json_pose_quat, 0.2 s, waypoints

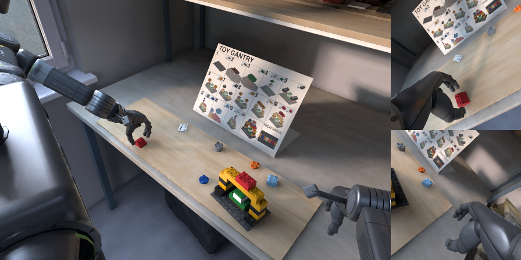R 582 -204 89, 0 0 -100, 83 55 0, 54, tips 14 12 124, 23 80 125, 6 81 125, -10 40 66, -21 39 59. L 332 413 40, 2 -1 -100, -97 -25 -2, 46, tips 15 -16 124, 24 -77 126, 6 -77 125, -10 -40 66, -21 -39 59. Base. Camera 73 -343 705, 43 64 -63, 83 -56 0
{"right": {"position": [0.582, -0.204, 0.089], "rotation": [0.001, -0.472, -0.881, 0.001], "gripper": 0.054, "thumb": [0.014, 0.012, 0.124], "index": [0.023, 0.080, 0.125], "middle": [0.006, 0.081, 0.125], "ring": [-0.010, 0.040, 0.066], "little": [-0.021, 0.039, 0.059]}, "left": {"position": [0.332, 0.413, 0.040], "rotation": [0.001, -0.790, 0.614, -0.012], "gripper": 0.046, "thumb": [0.015, -0.016, 0.124], "index": [0.024, -0.077, 0.126], "middle": [0.006, -0.077, 0.125], "ring": [-0.010, -0.040, 0.066], "little": [-0.021, -0.039, 0.059]}, "base": [0.000, 0.000, 0.000]}

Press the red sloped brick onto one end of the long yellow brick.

{"right": {"thumb": [0.015, 0.012, 0.124], "index": [0.023, 0.081, 0.125], "little": [-0.021, 0.039, 0.060]}, "left": {"position": [0.331, 0.413, 0.027], "rotation": [0.002, -0.790, 0.613, -0.008], "gripper": 0.038, "thumb": [0.015, -0.020, 0.124], "index": [0.024, -0.071, 0.126], "middle": [0.006, -0.072, 0.125]}}
